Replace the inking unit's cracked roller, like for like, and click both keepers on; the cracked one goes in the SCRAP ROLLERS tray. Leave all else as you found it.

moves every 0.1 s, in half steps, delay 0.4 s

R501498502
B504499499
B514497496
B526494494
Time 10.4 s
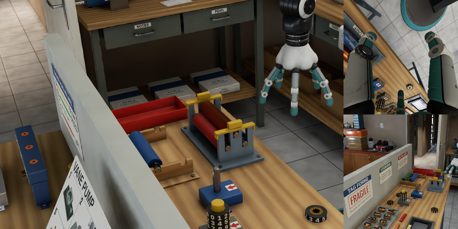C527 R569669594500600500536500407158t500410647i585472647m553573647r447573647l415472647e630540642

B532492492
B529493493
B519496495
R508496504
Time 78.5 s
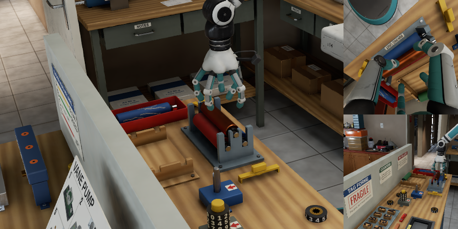C527 R521675615499600499406499467077t500480645i561476646m534549647r466549646l438476645e596548642

Rt500490504i507498500m503503501r497503501l493498500
Rt500473506i519494498m508511502r491511502l479493498
Rt500449504i537488491m512516502r488516502l466489492
Rt500448499i537488487m515521499r485521499l462488486
Ri527492487m511515498l471491485
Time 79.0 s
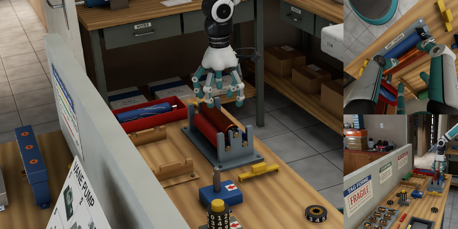C527 R521674615500600499406500467078t500478647i564479647m535548647r466549647l436479646e596547643

Rt500478494i513496491m507509498l483495488
Rt500490497i508497493
Rt500493497
R503498500500498500500t500503499m499499500r500499500
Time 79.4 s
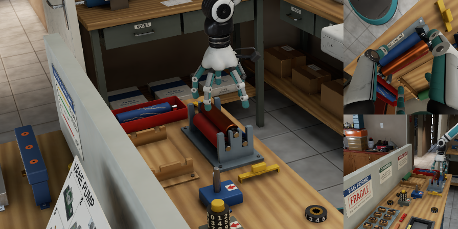C527 R521674615500600499406500467134t500432653i597468641m546564649r454564649l404469641e596547643

R507498487500486500500t500510500m497496500r503496500
R515500470500470500500t500513500m495493500r505493500
R521502453500454500500t500510500m494492500r506492500
R527502440500442500500t500507499m494491499r506492499
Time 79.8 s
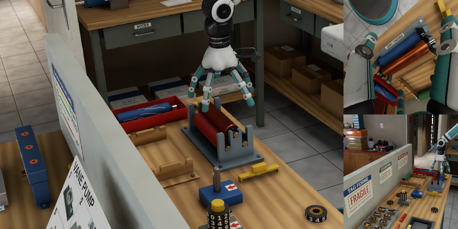C527 R521674615500600499406500467158t500411647i611464631m553573647r448572647l388464630e596547643

R529502434498434501500t500505499m494491499r506492499
R531502430498432501500t500504500m494492500r506491500
R531502430500432500500t500504500m494492500r506491500
R529502431500432500500t500506500m493491500r507491500
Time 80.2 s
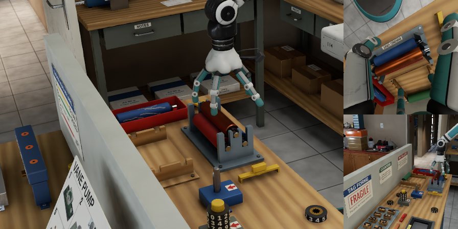C527 R524674609500600500414500448143t500423647i612463629m548566647r452566647l388464629e597547640

R529502431500432500500t500507500m493491500r507491500
R529502431500432500500t500508500m493491500r507491500
R531506432500430500500t500508500m493491500r507490500
R529516434497432500500t500508500m493490500r507490500
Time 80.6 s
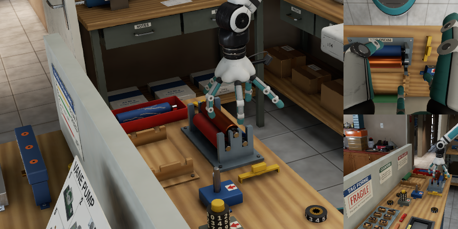C527 R530675593500600500450500413123t500429647i612463629m541556647r460555647l388464629e598548634

R525542442497442500500t500508500m493490500r507490500
R520566454500456500500t500508500m493490500r507490500
R513568477500474500500t500509500m493490500r507490500
R505552493t500510500m493490500r507490500
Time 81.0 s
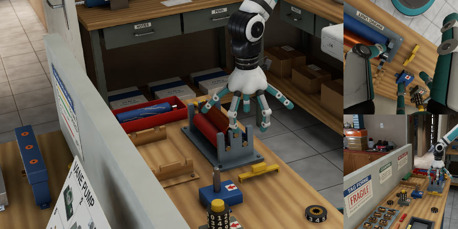C527 R535676580500600500493500400102t500437647i612463629m534547647r467546647l388464629e599550627

R502526503t500511500m497496500r503496500
Rt500511500m497496500r503496500
Rt500511500
Rt500504499m497496499r503496499
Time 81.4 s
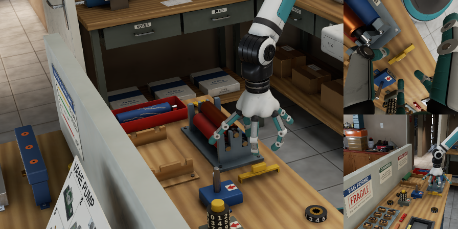C527 R540689567500600501534500406074t500448647i612463629m525534647r476533647l388464629e595557618

Rt500519492i497502503m488484492r511484492l502501502
R500500503t500502500i501500500m498498500r501498500l499500500
R500514503t500503501m499498501r501499501
R500530503500498500500t500499504m502502504r499502504l499499499
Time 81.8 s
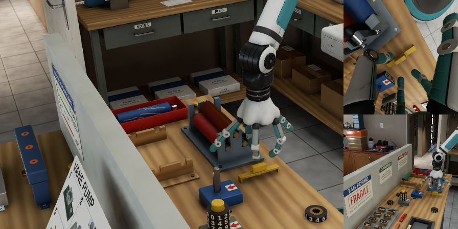C527 R540692567500600500534500406056t500461647i612463629m521528647r480528647l388464629e594558617

R500540503t500501502m499499502
R500540503t500503501
R500536503t500505500
R502530503t500510496i498501502m494492496r506492496l502501502
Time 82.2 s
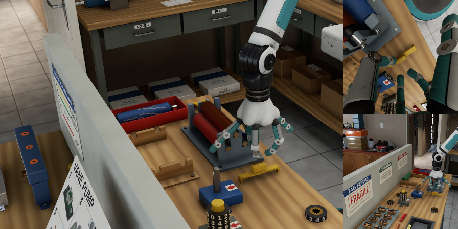C527 R540693567500600500534500406040t500469645i612464630m516522645r484521645l387464629e593559617

R502518503t500501500i500499500m500499500r500499500l500501500
Rt500500501i500500499l499500500
Ri501500499
hold
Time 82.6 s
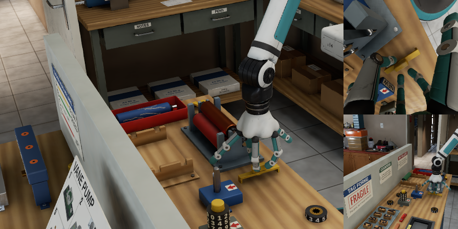C527 R539702567500600500535500406037t500472647i613463629m515521647r485521647l387463629e590564614

Rt500502500m499499500r501499500l501500501
Rt500505500m497496500r503496500
Rt500506500
Rt500506500m497496500r504496500
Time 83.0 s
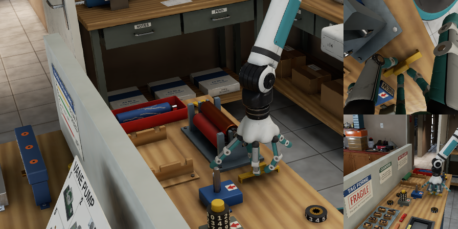C527 R540705567500600500535500406032t500475647i611464630m514519647r486519647l386463628e589565613

Rt500506500m496495500r504496500
Rt500506500r504496500
Rt500506500m496495500r503495500
Rt500506499m496495499r503495499
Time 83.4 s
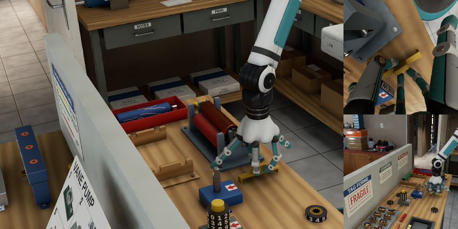C527 R540705567500600500535500406026t500479647i611464631m513517647r487517647l387464630e589565613

Rt500509495i502499498m495493495r505493495
Rt500526481i499500500m486480483r514480483l503501502
Rt500538464i497501503m479470469r521470469l505502505
Rt500541458i494502505m478468465r522468466l506502505
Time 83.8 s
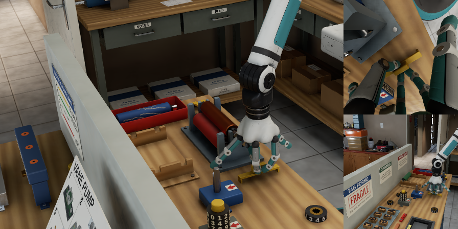C527 R540705567500600500535500406016t500485647i611464631m510513647r491513647l387464629e589565613

Rt500540460i494502505l506502505
Rt500539461i494502504m479467467l506502505
Ri495501504r520467467l506502505
Rm480467466l506502504
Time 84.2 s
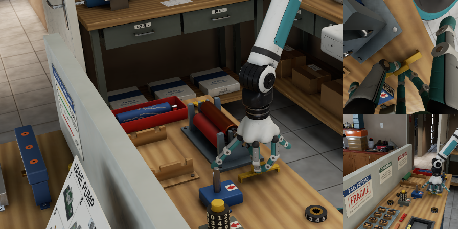C527 R540705567500600500535500406009t500488646i608465634m507511646r494511646l390464632e589565613

Ri495502503l505501504
R500494503i497501502
R500474503l504501502
R501448502i497501501r519467467l502501501
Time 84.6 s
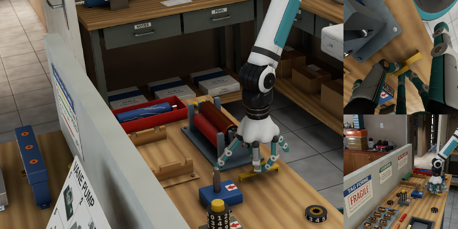C527 R540705567500600500535500406009t500489645i601467639m506511646r494512645l396467637e589565613

R502422503i498501501
R501406504i498501501l503501502
R497400510i496501502m481467466l504501502
R491408520
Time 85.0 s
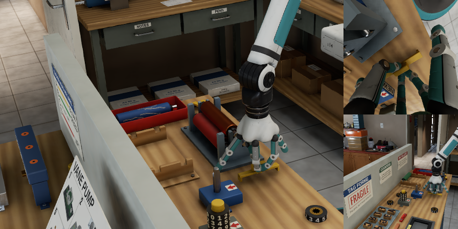C527 R539704567500600500535500406009t500489645i598468641m506511646r494512645l401468640e590564614

R475432545
R459458568i497501501m481466466l502501501
R454480580
R455496579500502500500
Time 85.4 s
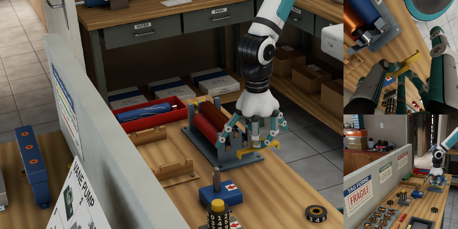C527 R539684568500600500535500406009t500489645i595469643m506511646r494511645l405469643e597555620

R467514559i499501501l502501501
R482524535
R494518515
Ri499500500r518466467l502500500
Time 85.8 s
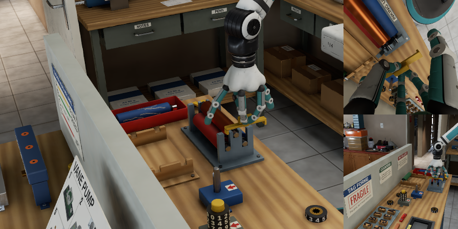C527 R532674581500600500535500406008t500489645i590471645m506511646r494511645l408470644e598550629

hold
hold
R500506503
R500516503m482466466
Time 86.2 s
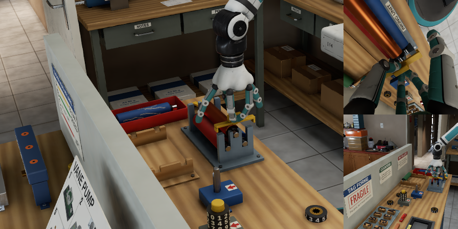C527 R527678589500600500534500406008t500489645i590471645m506511646r494511645l409471645e595551631

R500520503
R502520503
R502520503
R501520502
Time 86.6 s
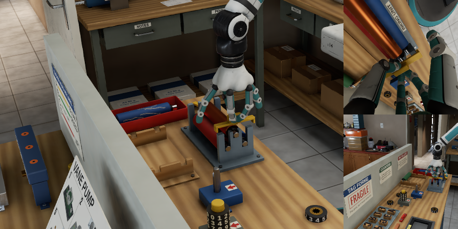C527 R527679589500600500534500406008t500488645i589471645m506511646r494511645l411471645e594552631

R501522502
R502530503m483466467r517467468
R501530504m478469467r521469467
hold
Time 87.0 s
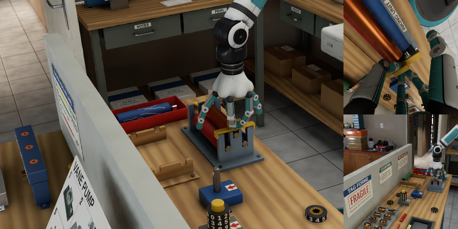C527 R527683589500600500534500406008t500488645i589471645m507511645r494511645l411471645e592553630

hold
R501518504
R501508504
R501500504
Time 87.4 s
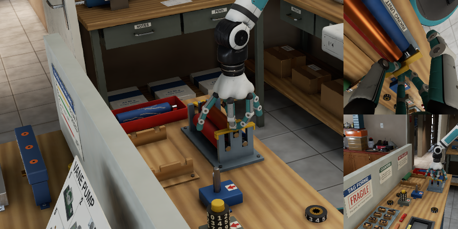C527 R527684589499600499534500406008t500488645i589471645m507510645r494510645l411471645e592554629

R501492504
hold
R501492504
hold
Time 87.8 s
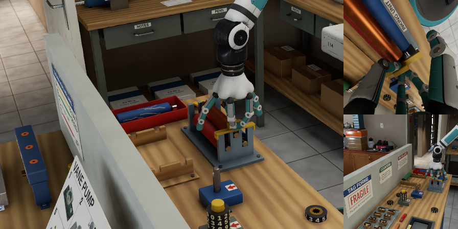C527 R527684589500600500534500406008t500488645i589471645m506510645r495511645l411471645e592554629

hold
R500494503t500523484m488482486r512482486
R500496503t500499500m500499500r500499500
Rm500501500r499500500
Rr500500499
Rt500500499m500500499r500500499
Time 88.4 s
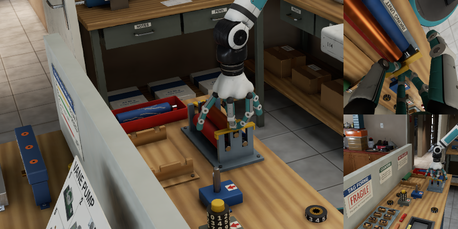C527 R527684589500600500534500406008t500488645i589471645m506511645r494511645l411471645e592553630

Rt500500499i502499499m500500499r499500499l498500499
Rt500495499i503499499m503503499r497503499l497499499
Rt500489501i512496493m507507500r492507500l489496494
Rt500486501i516495491m510512500r489512500l487496492
Rt500487501i517494488m509511501r490511501l485495490
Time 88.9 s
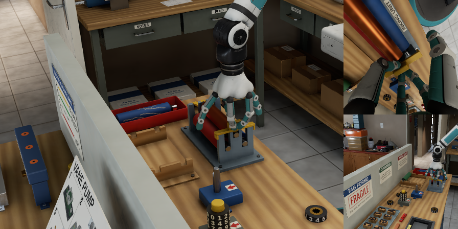C527 R527683589500600500534500406014t500485645i589471645m508513646r493513646l411471645e592553630

Rt500491501i512496491m506508501l486496490
R502494503r497504501
R502474503i507498493l493498495
R500454513500504500500
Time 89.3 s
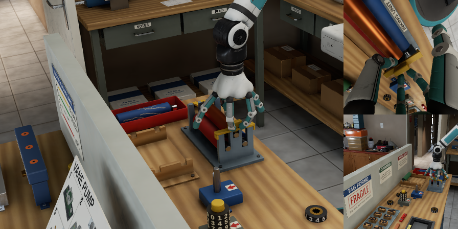C527 R527683589500600500534500406030t500476646i598468640m513519646r487519645l403468640e592553630

R492454547500520500500
R485468584500536500500i504499496
R480486607500544500500
R478498617500550500500
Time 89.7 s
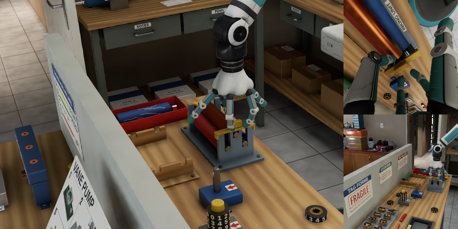C527 R527680589500600500534500406049t500467647i608465634m519526646r481526646l388464630e593552630

R476504621500552500500
R477504623500552500500
R477502623500552500500
R477502623502552499500
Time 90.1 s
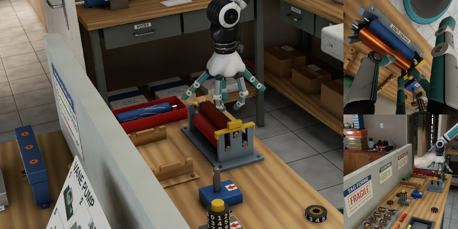C527 R524674604500600500512500401049t500467647i609465633m519526646r481527646l387463629e596548638

R477502623503552500500
R477504620501552502500
R478510617500550500500
R479524609502546499500
